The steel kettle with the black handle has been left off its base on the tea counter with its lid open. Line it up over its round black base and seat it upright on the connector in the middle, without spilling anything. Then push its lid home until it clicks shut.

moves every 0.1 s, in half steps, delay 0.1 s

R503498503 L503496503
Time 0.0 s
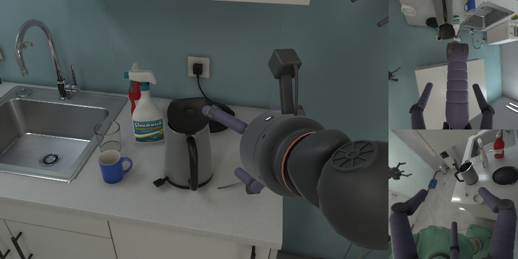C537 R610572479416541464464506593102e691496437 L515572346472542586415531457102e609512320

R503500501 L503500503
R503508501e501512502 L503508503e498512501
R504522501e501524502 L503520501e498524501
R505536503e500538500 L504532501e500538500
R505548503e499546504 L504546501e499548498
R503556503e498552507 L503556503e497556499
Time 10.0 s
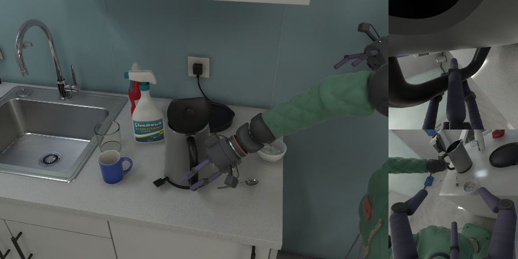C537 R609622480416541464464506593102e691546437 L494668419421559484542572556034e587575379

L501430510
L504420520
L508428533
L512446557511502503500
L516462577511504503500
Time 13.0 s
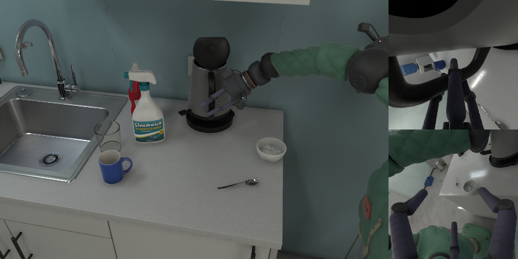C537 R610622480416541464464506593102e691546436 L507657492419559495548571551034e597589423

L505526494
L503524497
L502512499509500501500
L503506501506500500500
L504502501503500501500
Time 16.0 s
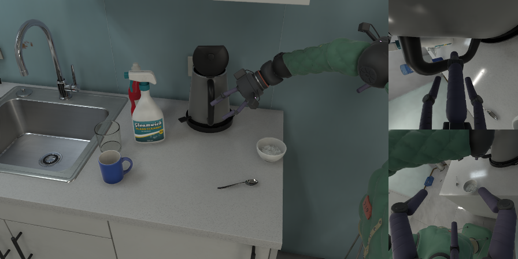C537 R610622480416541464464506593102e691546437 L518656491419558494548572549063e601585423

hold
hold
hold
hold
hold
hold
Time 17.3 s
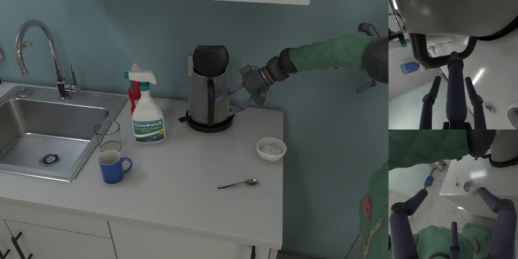C537 R610622480416541464464506593102e691546437 L521654491419559494549572549063e603582422

L497454499490520507460
L498444501484526509500
L496436501480532510460
L496432501481534512460
L494432502481536512470
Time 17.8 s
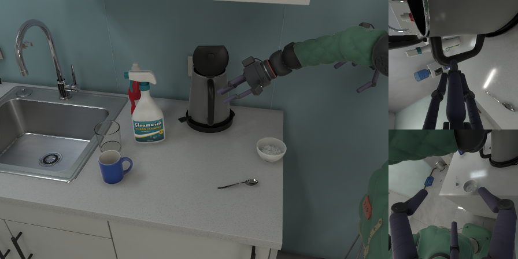C537 R610622480416541464464506593102e691546437 L521644492416554502552579533020e605577418

L495432504481536512500
L493434504481534512500
L489434506481534512500
L483434507483532512500
L478432509483532512500
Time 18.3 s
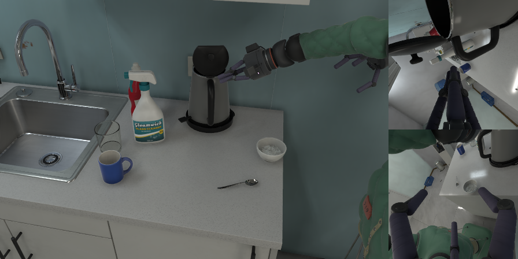C537 R610622480416541464464506593102e691546437 L519630494414547518549587507002e606569410

L476434512483532512500
L478440515483530512500
L481450531488524508500
L484460549492516507500
L490476568
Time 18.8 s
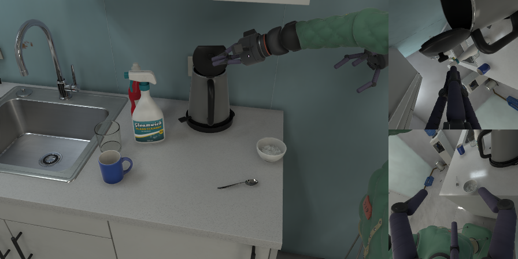C537 R610622480416541464464506593102e691546437 L514618498415544530542590487002e605565405

L496486579
L499498584
L499506584
L499520578
L499530570
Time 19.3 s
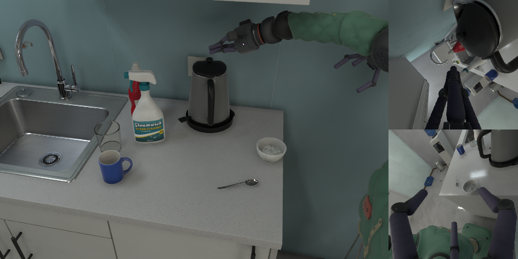C537 R610622480416541464464506593102e691546437 L512617516416544531541590485002e604574418

L499536557
L499536542
L500536527
L502534512
L503536503
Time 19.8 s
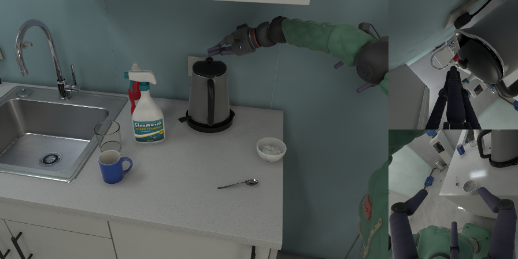C537 R610622480416541464464506593102e691546437 L511626527416543531541590485002e603588430

L503538497
L505542494
L505550494
L504548492496500495500
L504548492
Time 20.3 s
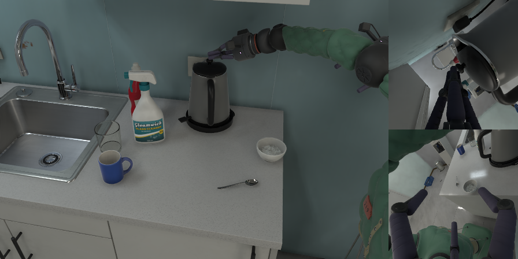C537 R610622480416541464464506593102e691546437 L512628527414539533537592487002e603590431

hold
hold
L503518495495500491540
L503488495495500491540
L508460487495500491540
L518434471496500495540
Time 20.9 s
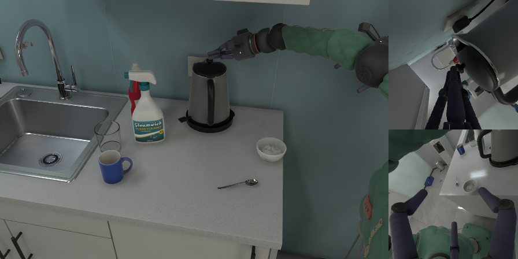C537 R610622480416541464464506593102e691546437 L512628527415541532539591486003e603590431

L534434443499500498540
L549454417500500500540
L555482403500500500540
L556490398500500500540
L553494402499500498540
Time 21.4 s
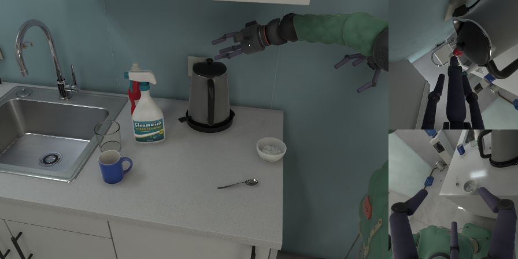C537 R610622480416541464463506593102e691546437 L518619516415543532540590485048e606574419

L549494409499500498538
L540494427
L529496447
L518496469
hold
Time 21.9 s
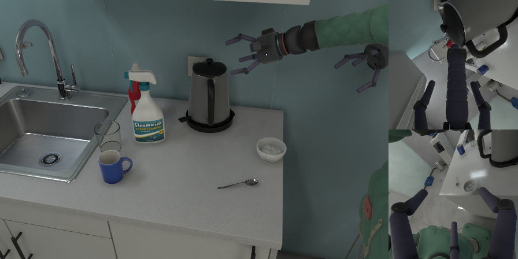C537 R610622480416541464463506593102e691546437 L528618498416543532540590485099e611561403

hold
hold
hold
hold
hold
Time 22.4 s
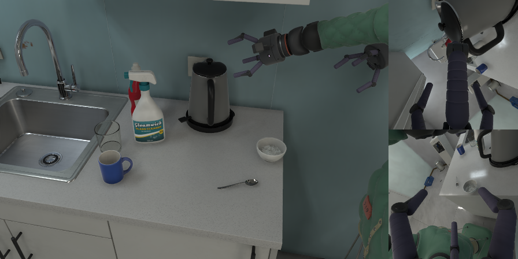C537 R610622480416541464464506593102e691546437 L528618497416543532541590485102e612560402

hold
hold
hold
hold
hold
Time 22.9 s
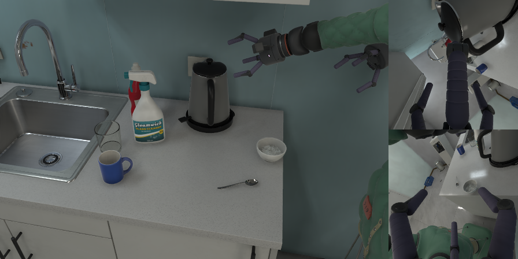C537 R610622480416541464464506593102e691546437 L528618497416543532541590485102e612560402

done
